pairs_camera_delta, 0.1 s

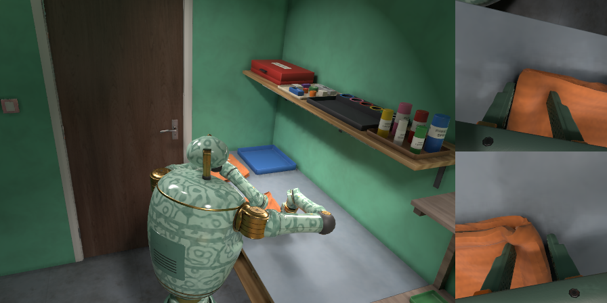R 302 389 1803, -12 81 58, 29 59 -76, 42. L 123 402 1752, -11 81 58, -29 -59 76, 43. Base. Camera 1107, 5 -91 -42

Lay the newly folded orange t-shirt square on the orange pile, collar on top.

R: position x=-1 y=-1 z=+3 grip=-4 | L: position x=-2 y=+0 z=+4 grip=-4 | base forward=+0 left=+0 turn_left=+0.0
